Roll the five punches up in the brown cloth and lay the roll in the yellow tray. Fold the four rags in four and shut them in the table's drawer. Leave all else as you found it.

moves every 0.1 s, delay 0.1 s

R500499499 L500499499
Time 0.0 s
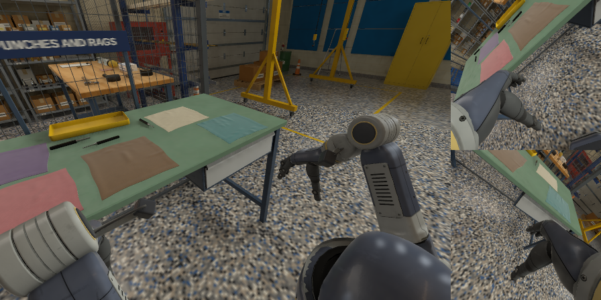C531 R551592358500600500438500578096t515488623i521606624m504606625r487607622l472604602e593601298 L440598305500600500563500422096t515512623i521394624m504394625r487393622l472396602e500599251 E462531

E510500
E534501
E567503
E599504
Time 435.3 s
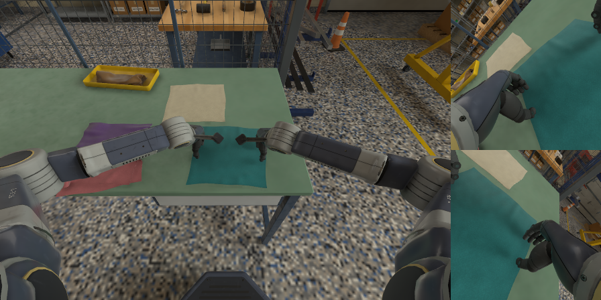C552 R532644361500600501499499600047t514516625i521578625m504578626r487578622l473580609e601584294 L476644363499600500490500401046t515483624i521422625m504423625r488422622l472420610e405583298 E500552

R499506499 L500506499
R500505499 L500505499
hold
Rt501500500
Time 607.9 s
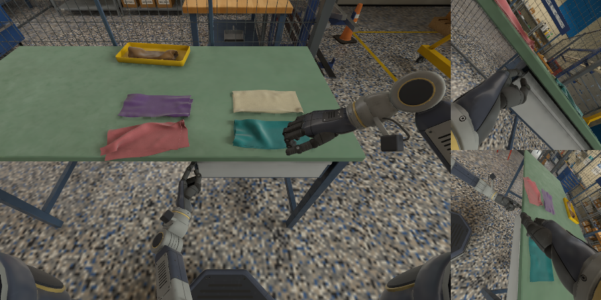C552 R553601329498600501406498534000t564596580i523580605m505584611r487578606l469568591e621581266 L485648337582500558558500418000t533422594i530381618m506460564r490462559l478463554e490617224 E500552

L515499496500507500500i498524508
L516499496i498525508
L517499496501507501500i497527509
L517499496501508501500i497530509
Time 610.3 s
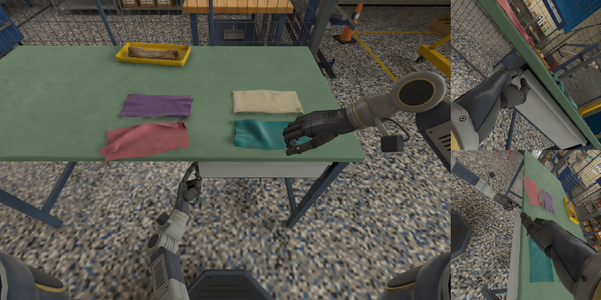C552 R553601329498600501406498534000t564596580i523580605m505584611r487578606l469568591e622581265 L486648333586500550550499414000t533422594i531375614m506460564r490462559l478463554e491617224 E500552

L523499492501510501500
hold
hold
hold
L519498495
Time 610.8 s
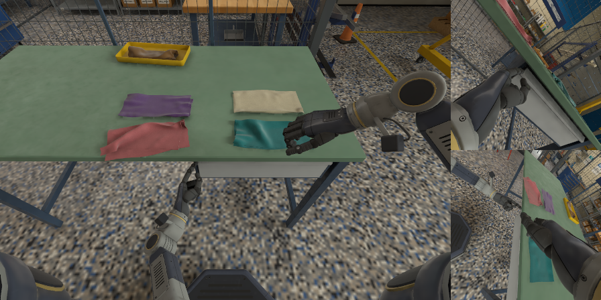C552 R553601329498600501406498534000t564596580i523580605m505584611r487578606l469568591e622581265 L487648333587499550550499413000t533422594i531374613m506460564r490462559l478463554e491617225 E500552

L516498496501508501500
L512499497
L509499498501507501500i496544513
L506499499501506501500i496543511
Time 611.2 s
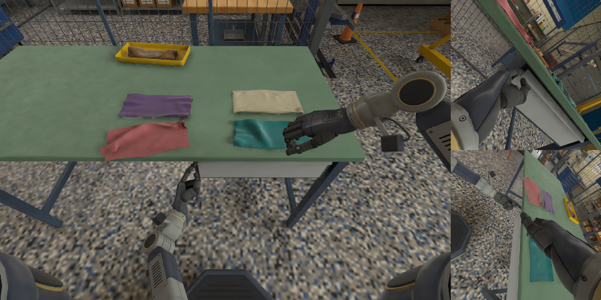C552 R553601329498600501406498534000t564596580i523580605m505584611r487578606l469568591e622581265 L484648333587499549549499413000t533422594i530381617m506460564r490462559l478463554e489618225 E500552

L503499500
L500499500501505501500
L497499502500504501500i495530504
L494500500500501501500i495527503
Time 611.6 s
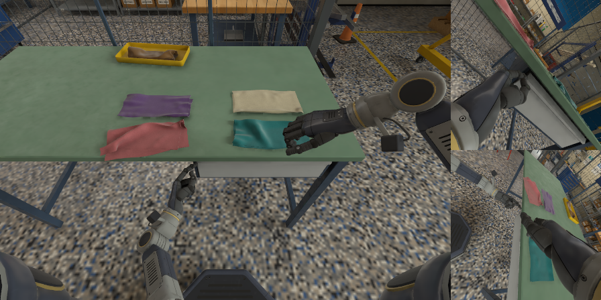C552 R553601329498600501406498534000t564596580i523580605m505584611r487578606l469568591e621581266 L481648334588500548548500412000t533423595i527416626m506460564r490462559l478463554e486620227 E500552

L488500498500496501500i499498500
L492499494500493500500i501483498
L501499491500491500500i502481497
L507500490500489500500i501486497
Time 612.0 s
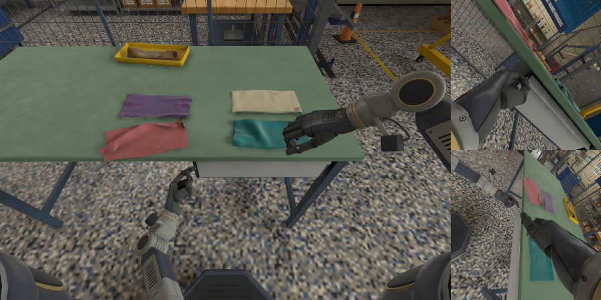C552 R553601329498600501406498534000t564596580i523580605m505584611r487578606l469568591e621581266 L479648333583500556556500417000t533422595i527402625m506460564r490462559l478463554e491616226 E500552

L510501491500489500500i501489497
L512502495501491500500i501492498
L513505499501492500500
L514506502500493499500
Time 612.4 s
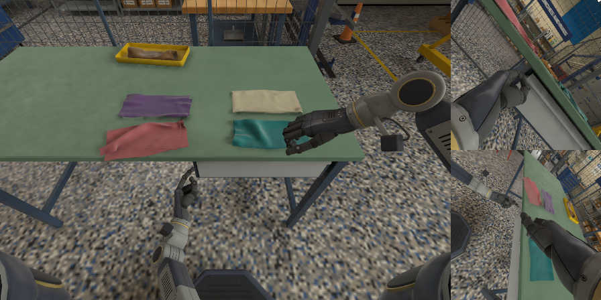C552 R553601329498600501406498534000t564596580i523580605m505584611r487578606l469568591e621581266 L484649331573500569569500427000t533422595i529390622m506460564r490462559l478463554e500608226 E500552

L514506502500493499500
L515507502500493500500
L515507502500494500500
L514506502500494500500
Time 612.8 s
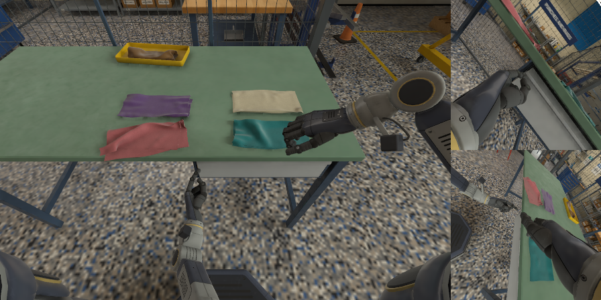C552 R553601329498600501406498534000t564596580i523580605m505584611r487578606l469568591e621581266 L490652333566500575575500434000t533422595i529390622m506460564r490462559l478463554e505603230 E500552

L514506502500493500500
L514506502500493500500
L514506503500494500500
L513506505500494500500
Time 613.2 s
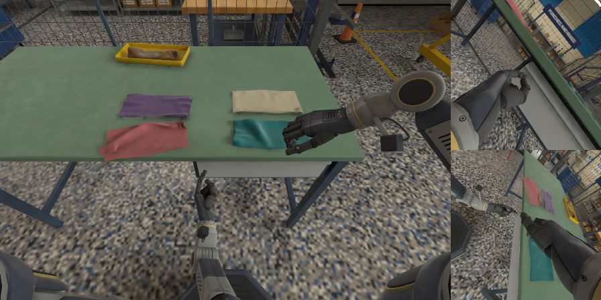C552 R553601329498600501406498534000t564596580i523580605m505584611r487578606l469568591e621581266 L497655335558500582582500442000t533422595i529390622m506460564r490462559l478463554e510599235 E500552

L512506507500494500500
L510506508500495500500
L509505508500495500500e501499512
L508504507500495500500e499502508
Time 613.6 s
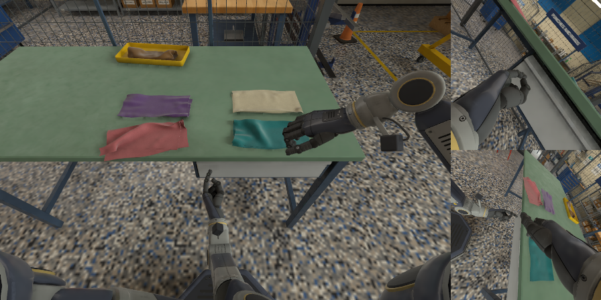C552 R553601329498600501406498534000t564596580i523580605m505584611r487578606l469568591e621581266 L501658338551500586586500449000t533422595i529390622m506460564r490462559l478463554e511597241 E500552

L507504506500496500500e498503506
L505503505500497500500e498503505
L504502504500498500500e499503504
L502501502e499502502
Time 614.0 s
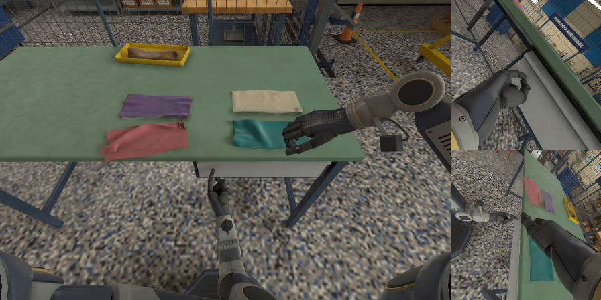C552 R553601329498600501406498534000t564596580i523580605m505584611r487578606l469568591e621581266 L504659341547500588588500453000t533422595i529390622m506460564r490462559l478463554e510598243 E500552

hold
hold
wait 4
L498500499
hold
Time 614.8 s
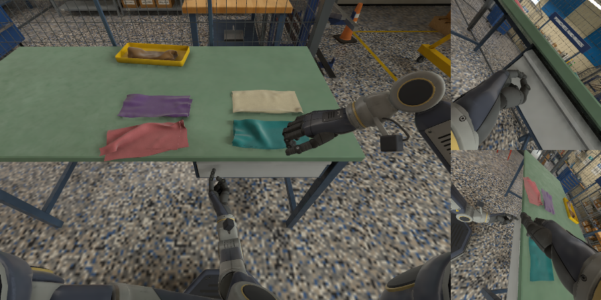C552 R553601329498600501406498534000t564596580i523580605m505584611r487578606l469568591e621581266 L503659341547500588588500453000t533422595i529390622m506460564r490462559l478463554e510599243 E500552

hold
hold
L500499501
L500499502e498503499
L499499503e497505497
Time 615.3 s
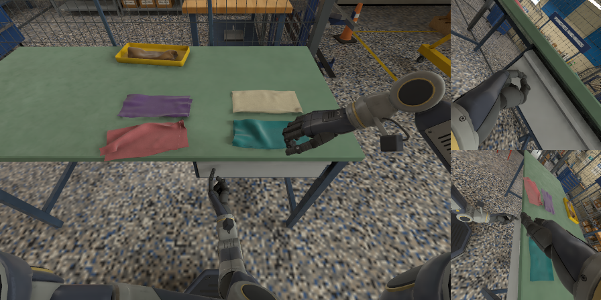C552 R553601329498600501406498534000t564596580i523580605m505584611r487578606l469568591e621581266 L503659342547500588588500453000t533422595i529390622m506460564r490462559l478463554e510599243 E500552

L499500503e497505497
L500500503e498503500
L500499504e499501503
L500499506500500500500e499501504
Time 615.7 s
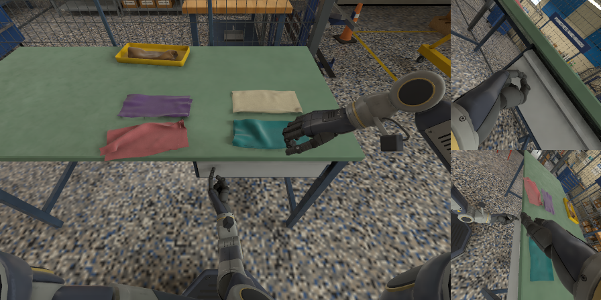C552 R553601329498600501406498534000t564596580i523580605m505584611r487578606l469568591e621581266 L503660343546500589589500454000t533422595i529392622m506460564r490462559l478463554e509600243 E500552

L500500507e499502504
L500500508i500498499
L501499508i500497499
L501499508
